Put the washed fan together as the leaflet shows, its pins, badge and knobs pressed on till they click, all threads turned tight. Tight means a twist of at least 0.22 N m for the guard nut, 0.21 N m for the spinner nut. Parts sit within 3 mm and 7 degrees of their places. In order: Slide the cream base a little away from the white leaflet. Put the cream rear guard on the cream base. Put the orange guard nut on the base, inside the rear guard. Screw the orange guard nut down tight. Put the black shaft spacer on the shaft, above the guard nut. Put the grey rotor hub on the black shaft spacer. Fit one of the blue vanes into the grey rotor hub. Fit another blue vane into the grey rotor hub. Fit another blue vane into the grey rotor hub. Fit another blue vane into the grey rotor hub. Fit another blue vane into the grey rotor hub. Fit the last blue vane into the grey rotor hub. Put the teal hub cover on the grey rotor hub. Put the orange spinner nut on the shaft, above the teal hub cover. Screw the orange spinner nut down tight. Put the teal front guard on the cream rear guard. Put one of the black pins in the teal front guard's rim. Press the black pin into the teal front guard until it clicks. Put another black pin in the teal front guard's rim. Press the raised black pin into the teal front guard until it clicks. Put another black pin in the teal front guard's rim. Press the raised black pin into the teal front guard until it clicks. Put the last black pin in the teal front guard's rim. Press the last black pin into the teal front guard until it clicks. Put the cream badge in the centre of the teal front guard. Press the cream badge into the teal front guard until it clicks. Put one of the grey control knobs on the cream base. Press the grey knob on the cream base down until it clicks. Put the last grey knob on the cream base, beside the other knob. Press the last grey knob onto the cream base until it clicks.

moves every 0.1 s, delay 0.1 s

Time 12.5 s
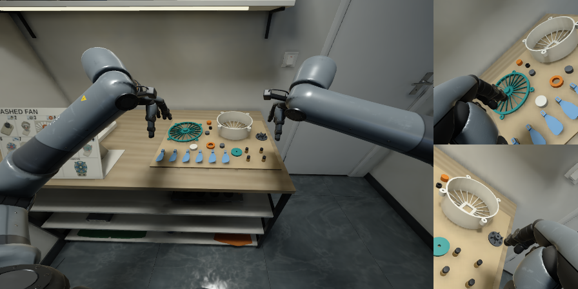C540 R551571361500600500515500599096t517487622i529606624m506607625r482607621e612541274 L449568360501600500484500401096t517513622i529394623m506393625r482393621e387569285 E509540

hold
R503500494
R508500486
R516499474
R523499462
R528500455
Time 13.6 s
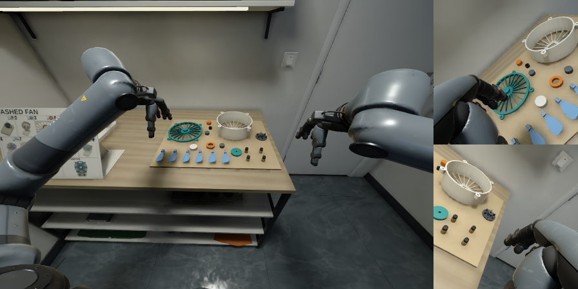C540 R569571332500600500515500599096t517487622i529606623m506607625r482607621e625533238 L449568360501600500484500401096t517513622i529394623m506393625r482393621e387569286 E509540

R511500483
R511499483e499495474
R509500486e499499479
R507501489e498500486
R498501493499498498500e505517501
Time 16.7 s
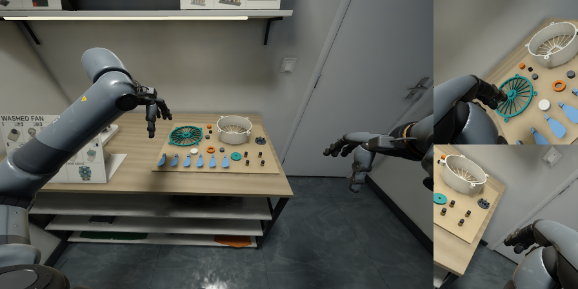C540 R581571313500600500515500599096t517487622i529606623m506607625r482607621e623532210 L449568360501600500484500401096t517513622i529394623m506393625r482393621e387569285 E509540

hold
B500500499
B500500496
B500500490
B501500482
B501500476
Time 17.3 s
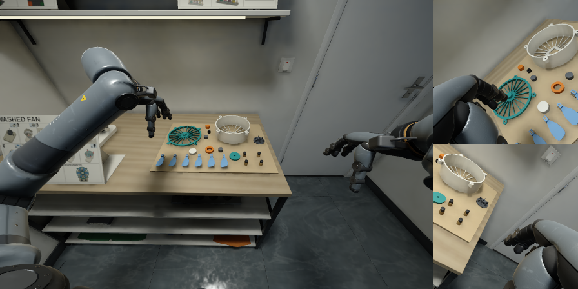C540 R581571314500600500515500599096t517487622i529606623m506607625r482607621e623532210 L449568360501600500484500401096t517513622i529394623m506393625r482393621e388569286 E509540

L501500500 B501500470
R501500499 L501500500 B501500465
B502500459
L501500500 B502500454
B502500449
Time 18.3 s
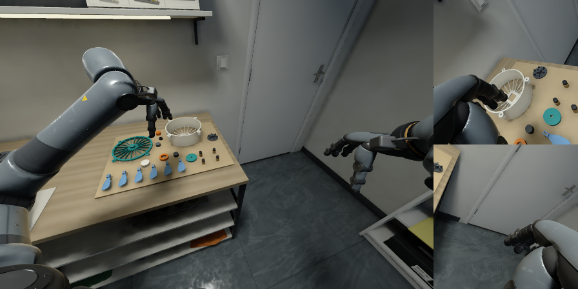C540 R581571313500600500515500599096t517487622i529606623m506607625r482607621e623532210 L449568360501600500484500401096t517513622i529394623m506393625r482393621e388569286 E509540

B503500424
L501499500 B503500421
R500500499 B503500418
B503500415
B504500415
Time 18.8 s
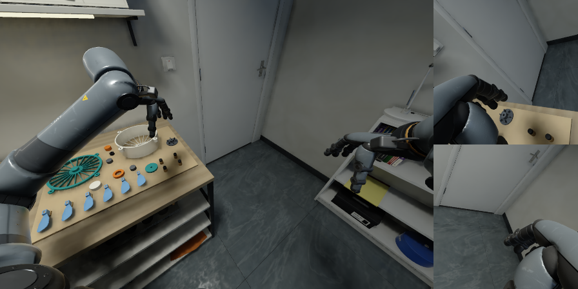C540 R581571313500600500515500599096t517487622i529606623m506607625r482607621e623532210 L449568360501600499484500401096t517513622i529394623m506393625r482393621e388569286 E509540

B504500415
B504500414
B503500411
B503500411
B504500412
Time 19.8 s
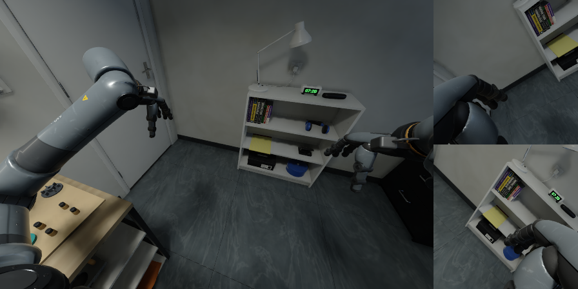C540 R581571313500600500515500599096t517487622i529606623m506607625r482607621e623532210 L449568360501600499484500401096t517513622i529394623m506393625r482393621e388569286 E509540

B503500426
B503500430
B503500434
B503500438
B503500442
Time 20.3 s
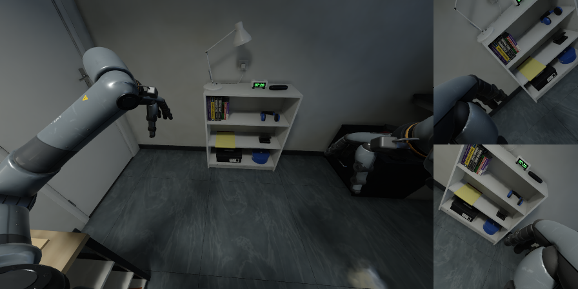C540 R581571313500600500515500599096t517487622i529606623m506607625r482607621e623532210 L449568360501600500484500401096t517513622i529394623m506393625r482393621e388569286 E509540

L499500499 B503500447
R499500500 B502500453
B502500459
B501500465
B501500469
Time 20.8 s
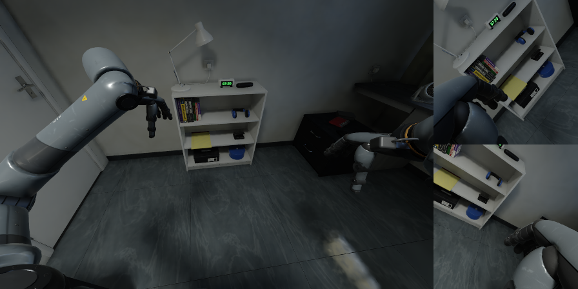C540 R581571313500600500515500599096t517487622i529606623m506607625r482607621e623532210 L449568360500600500484500401096t517513622i529394623m506393625r482393621e387569286 E509540

B501500475
B501500482
R499500501 L499500500 B501500488
B501500494
B497500498
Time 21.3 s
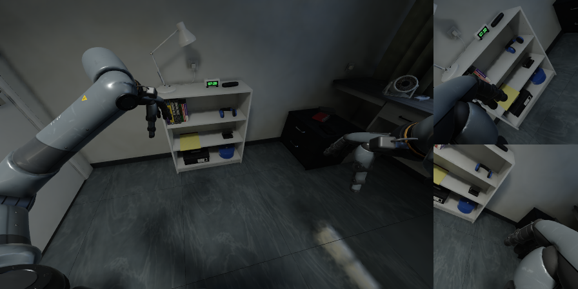C540 R581571313500600500515500599096t517487622i529606623m506607625r482607621e623532210 L449568360500600500484500401096t517513622i529394623m506393625r482393621e387569286 E509540

L499500500 B488500499
B477500499
B467500498
B457500497
B448500496
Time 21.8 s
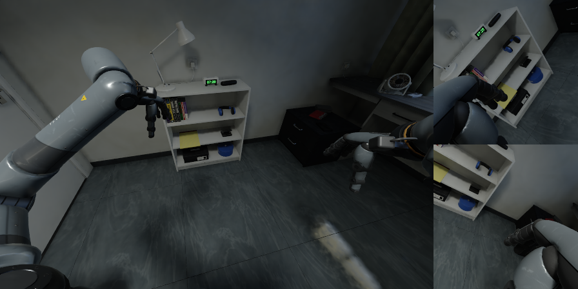C540 R581571313500600499515501599096t517487622i529606623m506607625r482607621e623532210 L449568360501600499484499401096t517513622i529394623m506393625r482393621e387569285 E509540

B441500495
R499499498500500500500 B437500494
B434500493
B432500493
B434500493
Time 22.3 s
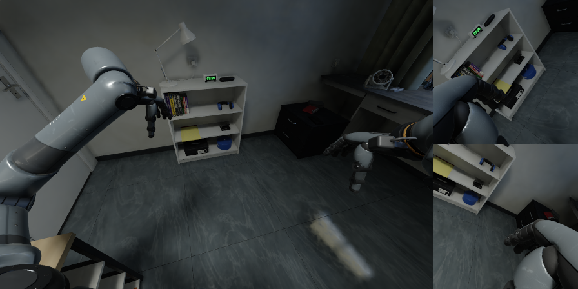C540 R581571313500600499515501599096t517487622i529606623m506607625r482607621e623532210 L449568360501600500484500401096t517513622i529394623m506393625r482393621e387569285 E509540

B438500493
B443500493
B451500494
B460500495
R501501503 B470500497
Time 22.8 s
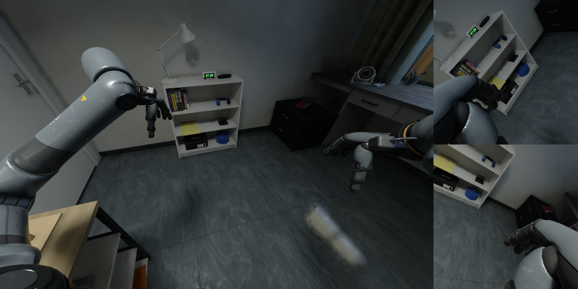C540 R581571314500600500515500599096t517487622i529606623m506607625r482607621e623532211 L449568360501600500484500401096t517513622i529394623m506393625r482393621e387569286 E509540

B481500498
hold
hold
hold
hold
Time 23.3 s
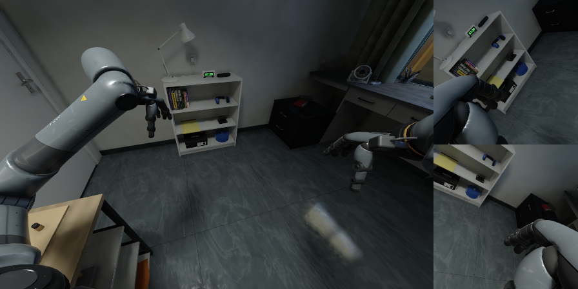C540 R581571313500600499515501599096t517487622i529606623m506607625r482607621e623531210 L449568360501600499484500401096t517513622i529394623m506393625r482393621e387569285 E509540

hold
hold
hold
hold
hold
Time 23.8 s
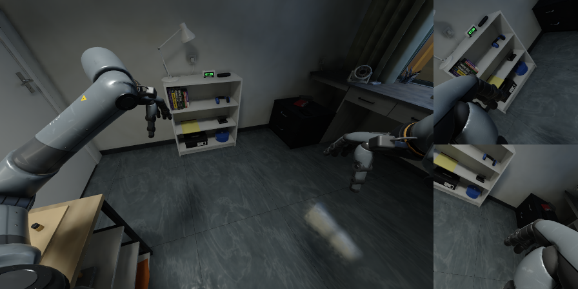C540 R581571313500600499515501599096t517487622i529606623m506607625r482607621e623532210 L449568360501600500484500401096t517513622i529394623m506393625r482393621e387569285 E509540

B494500497
B486500493
B485500491
B490500495
B490500504
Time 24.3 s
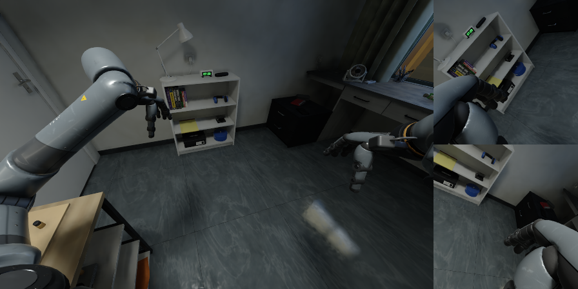C540 R581571314500600500515500599096t517487622i529606623m506607625r482607621e623532212 L449567360501600500484500401096t517513622i529394623m506393625r482393621e387569287 E509540

B482500516
B470499527
R497497495 L497497494 B458499537
B448498543
B441497548
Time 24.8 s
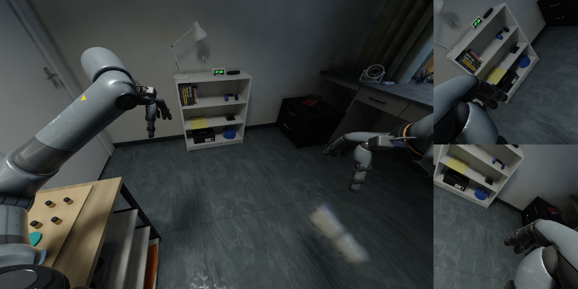C540 R581571314500600499515501599096t517487622i529606623m506607625r482607621e623531210 L449568360501600499484500401096t517513622i529394623m506393625r482393621e388569285 E509540

B437497552
L500500501 B435497551
R500500500 B436497550
B440497549
B446498544
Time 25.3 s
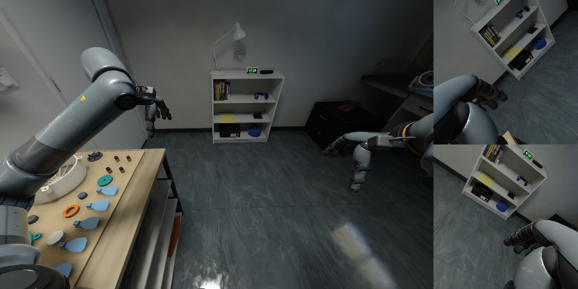C540 R580571314500600500515500599096t517487622i529606623m506607625r482607621e623531211 L448568360501600500484500401096t517513622i529394623m506393625r482393621e388569286 E509540

B454498536
R502501502 L502501502 B465499528
R502501502 L502501502 B477499518
R502501502 L503502503 B489500507
B493500507
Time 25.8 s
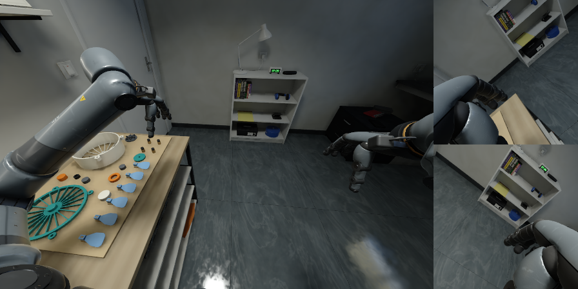C540 R581571314500600500515500599096t517487622i529606623m506607625r482607621e623532211 L449568360501600500484500401096t517513622i529394623m506393625r482393621e388569286 E509540

B489499516
B486499524
L496497496 B490499518
L498498498
R502502503
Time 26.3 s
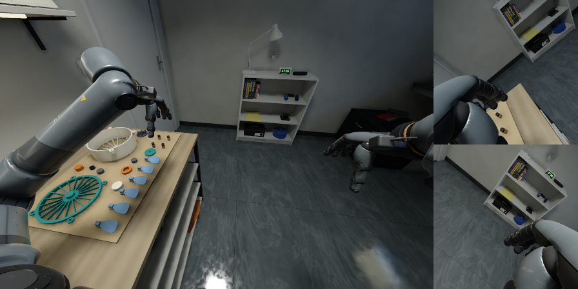C540 R581570314500600500515500599096t517487622i529606623m506607625r482607621e624532212 L449567360501600500484500401096t517513622i529394623m506393625r482393621e388569287 E509540

hold
hold
hold
hold
hold
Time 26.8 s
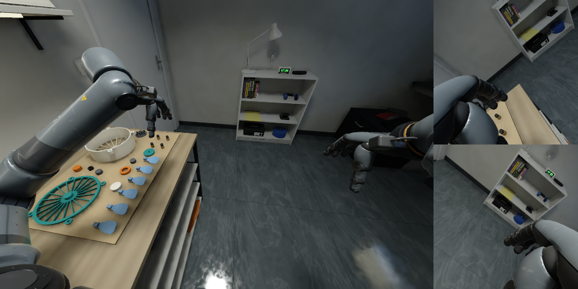C540 R581571314500600500515500599096t517487622i529606623m506607625r482607621e623532211 L449568360501600500484500401096t517513622i529394623m506393625r482393621e388569286 E509540

hold
hold
B500500500
E510500
E533500
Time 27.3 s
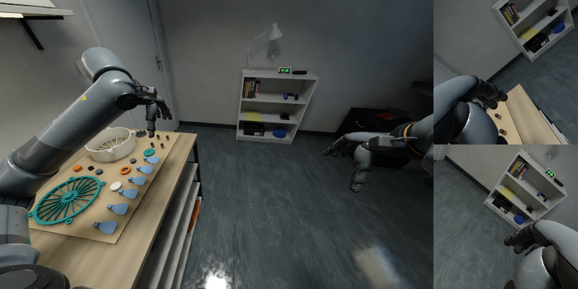C540 R581571313500600499516501599096t517487622i529606623m506607625r482607621e623532210 L450568360501600500483500401096t517513622i529394623m506393625r482393621e388569287 E510540

E565500
E598500
E624500
E641500
E646500
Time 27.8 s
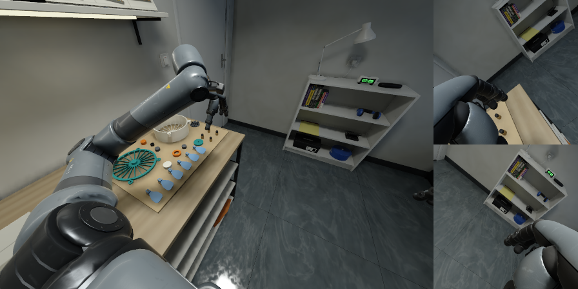C540 R612571262499600500562501578096t517487622i529606623m506607625r482607621e597532152 L521568368500600499437500422096t517513622i529394623m506393625r482393621e430569334 E539540

E639500
E621500
E592500
E557500
hold
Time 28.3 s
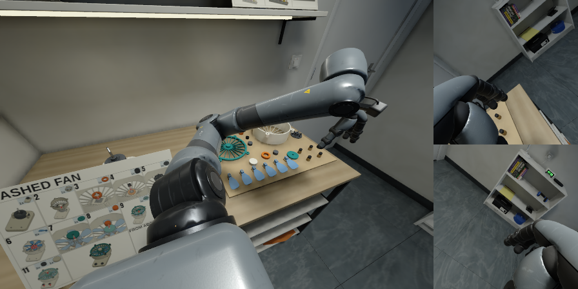C540 R611571192499600500596501529096t517487622i529606623m506607625r482607621e536532110 L596568331500600499404500472096t517513622i529394623m506393625r482393621e503569355 E574540

hold
hold
hold
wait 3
L500498501501500499500
L501494505502500498500
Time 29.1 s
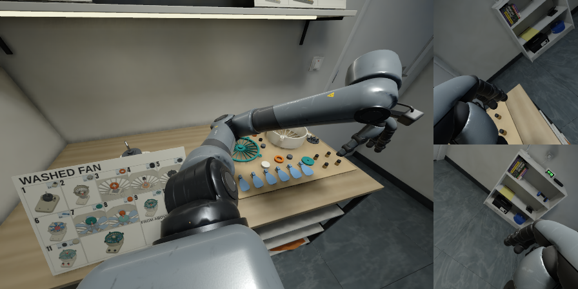C540 R609571188499600500597501525096t517487622i529606623m506607625r482607621e531532108 L600568327500600500403500476096t517513622i529394623m506393625r482393621e507569354 E576540

L501489511505499496500e500501500
L501482518508498494500e501504499
L500475524510497492500e501504499
L497468530513496490500e498503500
L493462536516495489500e500505499
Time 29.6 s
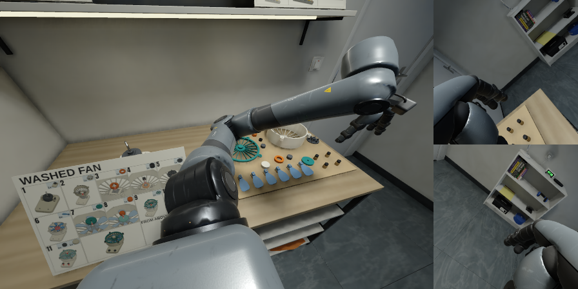C540 R609571188499600500597501525096t517487622i529606623m506607625r482607621e531532108 L600556339513598516405516473096t517513622i529394623m506393625r482393621e507570354 E576540

L488456542519492488500e500504499
L480451547521489488500e499504499
L470448550522486489500e499504499
L459446552522483490500e499505499
L447446553523479491500e499506499
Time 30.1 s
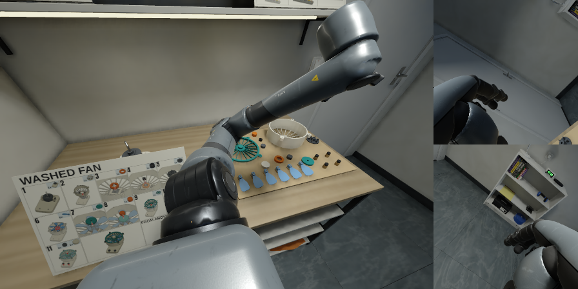C540 R609571188499600500597501525096t517487622i529606623m506607625r482607621e531532108 L588529366524580554419547466096t517513622i529394623m506393625r482393621e507573354 E576540

L436448552522476492500e501507498
L426452550519474493500e509510495
L430463548512478494500e527513489
L451479543505487495500e545513481
L472490535501495495500e559507473
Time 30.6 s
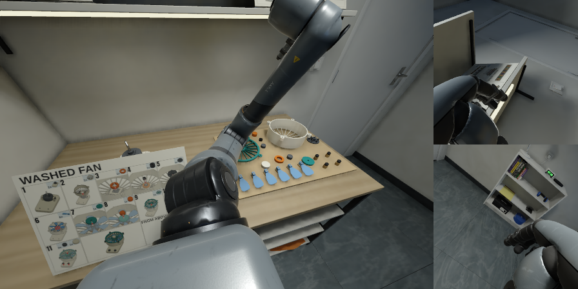C540 R609571188499600500597501525096t517487622i529606623m506607625r482607621e531532108 L554507393508561579441567455096t517513622i529394623m506393625r482393621e518579349 E576540

L476491527501498492500e562498468
L464492521501496487500e558488466
L449499518499493484500e552480466
L446514516495491484500e547474465
L455529514492491487500e541470464
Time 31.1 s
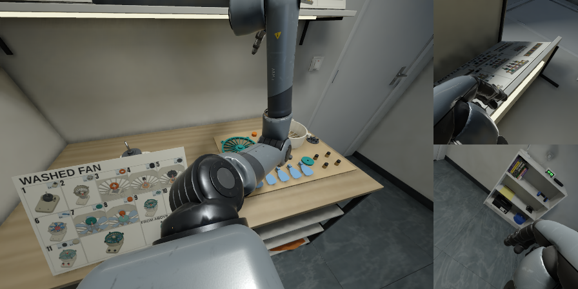C540 R609571188499600500597501525096t517487622i529606623m506607625r482607621e531532109 L532507405515560578462577448096t517513622i529394623m506393625r482393621e548572331 E576540

L468541511490493491500e536469463
L481548506488495495500e531469462
L493549501487497498500e525470463
L501547496487500500500e520471465
L507544492488502501500e516473467
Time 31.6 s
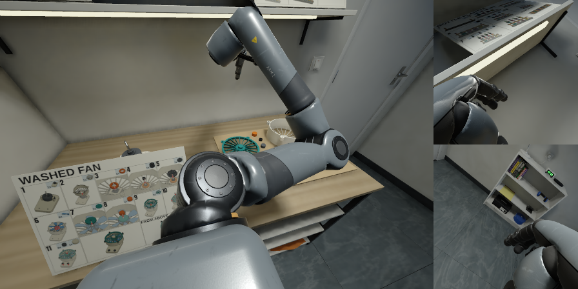C540 R609571188499600500597501525096t517487622i529606623m506607625r482607621e531532108 L523532407516574565473567431096t517513622i529394623m506393625r482393621e563555312 E576540

L512539490489503503500e511475469
L514533490491503504500e508480473
L513526490493504504500e505482478
L510520490494504503500e503484483
L507514492495503503500e502490488
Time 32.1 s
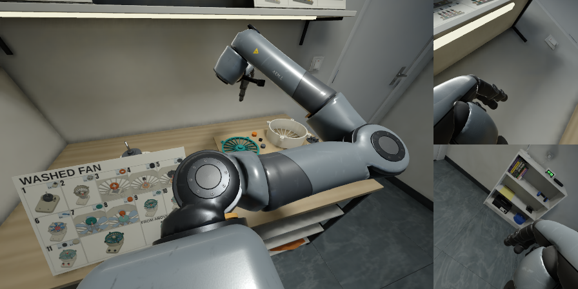C540 R609571188499600500597501525096t517487622i529606623m506607625r482607621e531532108 L529549401516584552465554423096t517513622i529394623m506393625r482393621e567545299 E576540

L505507496e501496493
L502503499e500499498
Le500498499
hold
hold
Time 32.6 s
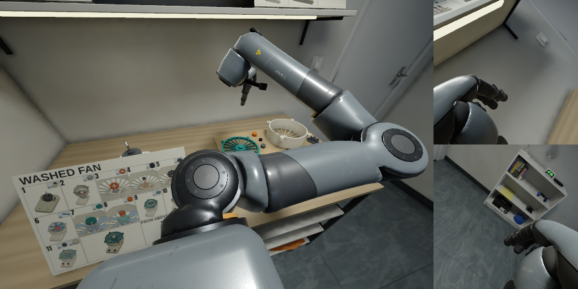C540 R609571188499600500597501525096t517487622i529606623m506607625r482607621e531532108 L530551400515585550463552423096t517513622i529394623m506393625r482393621e567543297 E576540

L491503497
L479508495499499501500
L465515493499495504500
L455520491498492507500
L449523490497487511500e498516512
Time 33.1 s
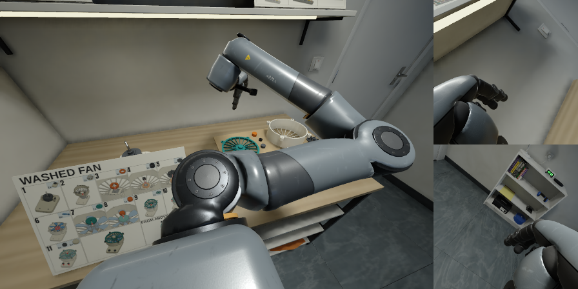C540 R609571188499600500597501525096t517487622i529606623m506607625r482607621e531532108 L516557397507587549466548419096t517513622i529394623m506393625r482393621e566546302 E576540

L447523490495483514500e498521510
L446523490494481515500e497523510
L444523491493481516500
L444522492491481516500
L443521492490480516500
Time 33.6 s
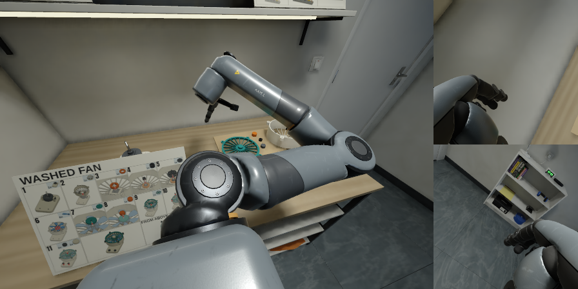C540 R609571188499600500597501525096t517487622i529606623m506607625r482607621e531532109 L486569391469588535484531406096t517513622i529394623m506393625r482393621e564558309 E576540

L443521492490480515500
L444520493490480514500
L443520493489480514500
L442521493488481513500
L442521494488482511500
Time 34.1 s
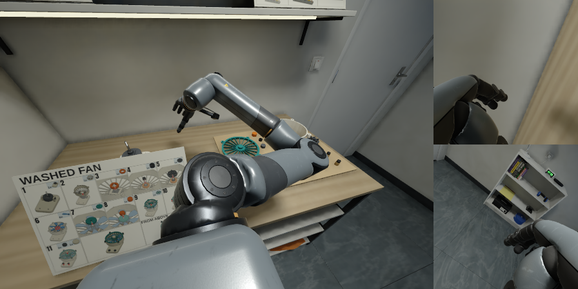C540 R609571188499600500597501525096t517487622i529606623m506607625r482607621e531532108 L454580385440580500514511402096t517513622i529394623m506393625r482393621e554572323 E576540

L441521494489483510500e471519529
L440522493491487508500
L441524492494492505500
L445527492
L452529494
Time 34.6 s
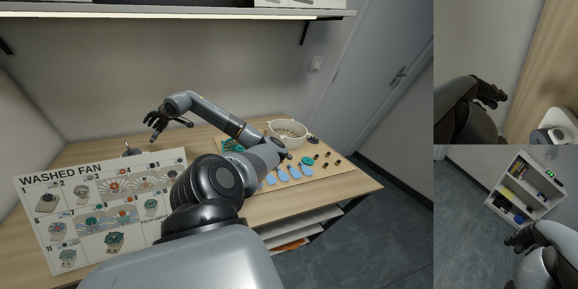C540 R609571188499600500597501525096t517487622i529606623m506607625r482607621e531532108 L422593380434571476534499406096t517513622i529394623m506393625r482393621e537579338 E576540

L468527497
L483522499
L494513501
hold
hold
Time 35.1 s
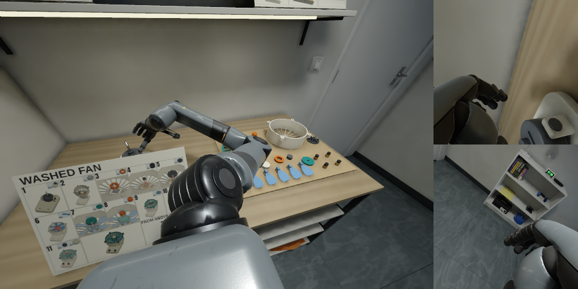C540 R609571188499600500597501525096t517487622i529606623m506607625r482607621e531532108 L413602379434571477533500406096t517513622i529394623m506393625r482393621e530582341 E576540

hold
L495507498
L490514497500500501500
L485521496
L483525495500501500500
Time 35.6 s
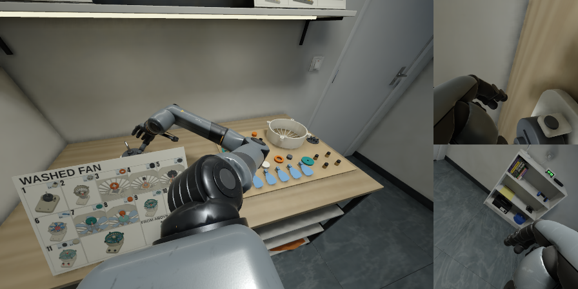C540 R609571188499600500597501525096t517487622i529606623m506607625r482607621e531532108 L409607378433571477533500406096t517513622i529394623m506393625r482393621e528585341 E576540

L484522495
L487518495
L488515496
L489513496
L490512497
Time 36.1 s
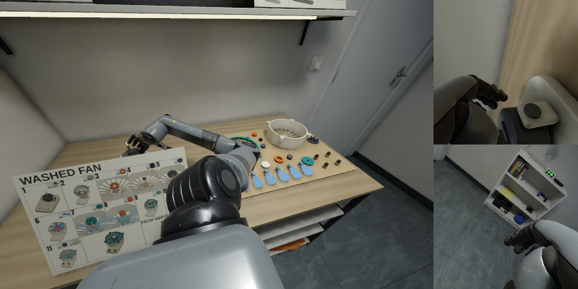C540 R609571188499600500597501525096t517487622i529606623m506607625r482607621e531532108 L401617376433571477533500405096t517513622i529394623m506393625r482393621e522589342 E576540

L492511497
L495506498
hold
L500500500
Lt500498501i500502501m500503500r500503500
Lt500496501i500504501m500505500r500505500
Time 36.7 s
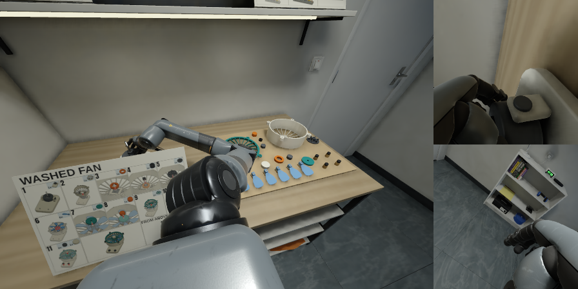C540 R609571188499600500597501525096t517487622i529606623m506607625r482607621e531532108 L399620375433571477532500405096t517512622i529394624m506394625r482394621e520591342 E576540

Lm500505500r500505500
Lt500496501i499505500m500505500r500505500
Lt500492501i499506500m500505500r500505500
Li499505500m500505500r500505500
Li499506500m500505500r500505500
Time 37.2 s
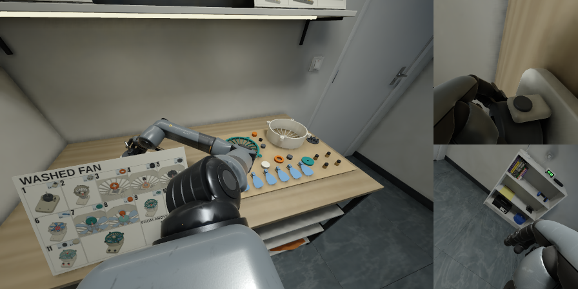C540 R609571188499600500597501525096t517487622i529606623m506607625r482607621e531532108 L399620375433571477532500405083t517503624i528404625m506402625r483402621e520591342 E576540

Lt500497500i499506500m500505500r500505500
Lt500496500i499505500m500505500r500505500
Lt500501500i500500501m500505500r500505500
Lt500494501i500505501m500502500r501506500
Lt500476501i499515501m500506500
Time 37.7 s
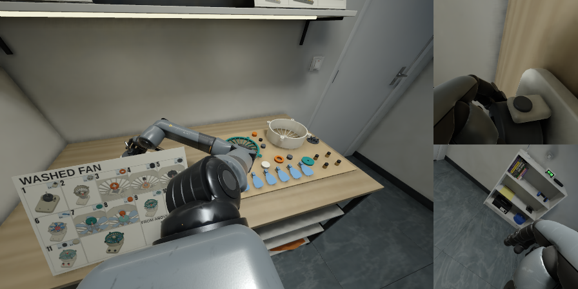C540 R609571188499600500597501525096t517487622i529606623m506607625r482607621e531532108 L399620375433571477532500405079t517502624i528406625m506407625r484410621e520591341 E576540

Lt502460497i498524499m500510499
Lt502455494i498526498m500513499
hold
Lt503457494
Li498527498
L500500501500501501500i498527499
hold
